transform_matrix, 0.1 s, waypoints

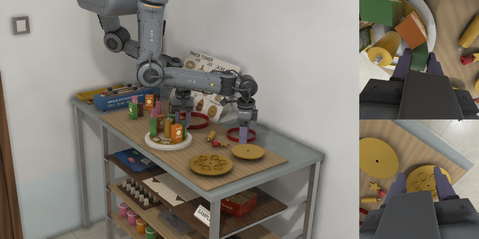R 332 -398 158, 0 0 -100, -74 -67 0, 57. L 295 -42 98, 0 0 -100, 71 -70 0, 35. Base. Camera -843 -1669 935, 52 76 -38, 83 -56 1
right matrix: 0.674 -0.738 0.001 0.332 -0.738 -0.674 0.000 -0.398 0.001 -0.001 -1.000 0.158; gripper: 0.057
left matrix: 0.703 0.712 0.002 0.295 0.712 -0.703 -0.001 -0.042 0.001 0.002 -1.000 0.098; gripper: 0.035
base: 0.000 0.000 0.000

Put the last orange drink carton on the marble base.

right matrix: 0.677 -0.736 0.004 0.332 -0.736 -0.677 -0.004 -0.397 0.005 -0.001 -1.000 0.158
left matrix: 0.702 0.712 0.001 0.294 0.712 -0.702 -0.001 -0.043 0.001 0.001 -1.000 0.135
